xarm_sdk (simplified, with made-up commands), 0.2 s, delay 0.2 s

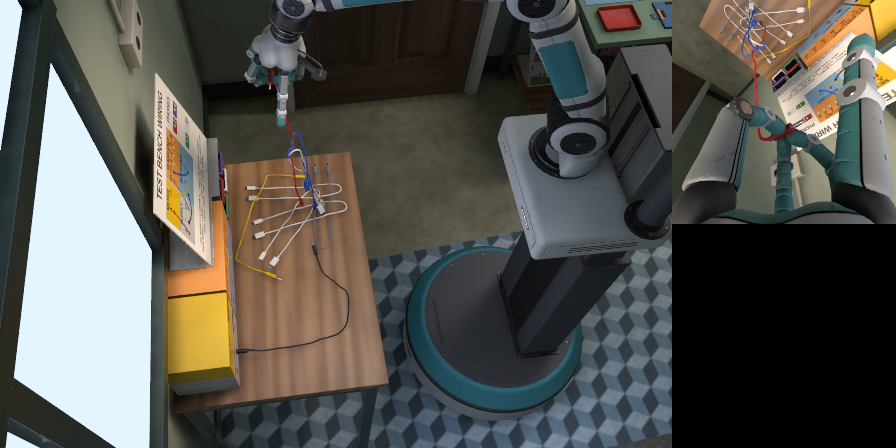R 673 -174 1312, 29 -7 -95, 95 -11 30, 6, tips 0 -11 131, 99 -32 141, 6 9 131, -7 10 132, -89 -29 145. Base. Camera 628 781 2360, -5 -49 -87, -99 11 0
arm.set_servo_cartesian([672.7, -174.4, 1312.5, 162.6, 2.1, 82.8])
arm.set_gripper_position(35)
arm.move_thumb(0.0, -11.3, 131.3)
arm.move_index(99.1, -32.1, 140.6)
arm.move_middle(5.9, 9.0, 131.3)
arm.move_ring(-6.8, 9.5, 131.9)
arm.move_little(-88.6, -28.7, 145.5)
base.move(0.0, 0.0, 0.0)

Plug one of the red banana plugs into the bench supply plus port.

arm.set_servo_cartesian([682.3, -112.1, 1316.9, 162.0, 0.8, 83.2])
arm.set_gripper_position(0)
arm.move_thumb(0.0, -1.3, 124.3)
arm.move_index(100.0, -32.3, 140.3)
arm.move_middle(1.9, -2.1, 123.4)
arm.move_ring(-0.9, -1.3, 122.0)
arm.move_little(-88.5, -28.6, 145.6)
base.move(0.1, 0.0, 0.0)
